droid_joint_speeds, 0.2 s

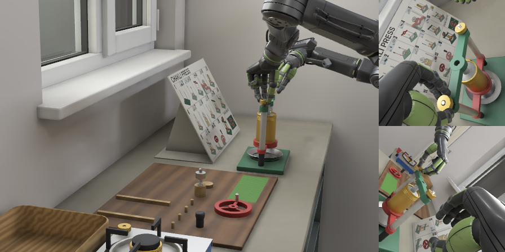R joints 53 31 -32 63 116 -84 -85, 554 -133 208, 11 59 -80, -15 80 58, 30, tips 15 25 124, 21 69 125, 4 70 125, -12 70 122, -28 72 109. L joints 122 46 -126 122 72 -43 53, 455 129 223, 0 2 -100, -86 52 1, 19, tips 15 -29 124, 24 -61 125, 7 -64 125, -10 -43 56, -22 -42 51. Torso joints 408. Base. Camera -394 1657 588, 57 -78 -25, -80 -60 2

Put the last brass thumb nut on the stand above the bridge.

[0.00, 0.00, 0.00, 0.00, 0.00, 0.00, 0.00, 0.68, 0.000, 0.000, 0.000, 0.000, 0.000, 0.000, 0.000, 0.000, 0.000, 0.000, 0.000, 0.000, 0.000, 0.000, 0.000, -0.10, 0.16, 0.04, -0.36, 1.36, 0.47, -2.46, 0.96, 0.000, 0.000, 0.000, 0.000, 0.000, 0.000, 0.000, 0.000, 0.000, 0.000, 0.000, 0.000, 0.000, 0.000, 0.000, -0.001, 0.000, 0.000, 0.00]
